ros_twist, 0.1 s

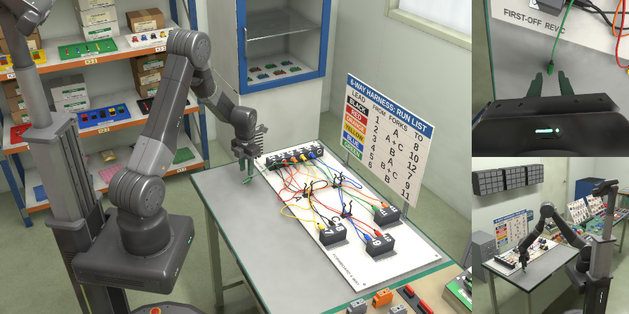R 278 448 62, 1 0 -100, 82 -57 1, 32. Base. Camera 559 -887 1054, -19 80 -56, 98 21 -4

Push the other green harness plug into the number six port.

twist: {linear: {x: -0.004, y: -0.004, z: -0.017}, angular: {x: 0.24, y: -0.19, z: -0.22}}
gripper: {position: 0.032}
cmd_vel: {linear: {x: 0.000, y: 0.000}, angular: {z: 0.00}}
